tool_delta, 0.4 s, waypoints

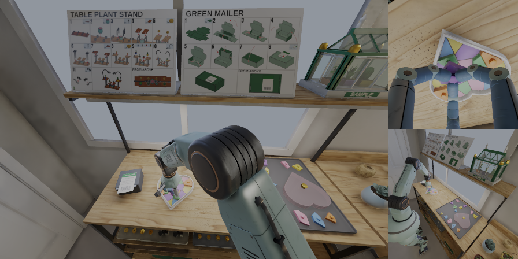R -109 652 365, 2 100 0, -53 1 85, 9, tips 0 -13 132, 11 6 132, -11 6 132. Base. Camera 722, 0 58 81, 100 0 0

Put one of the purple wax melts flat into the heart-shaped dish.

R526517524499501493491t500505497i492495495m508495494 B500500500
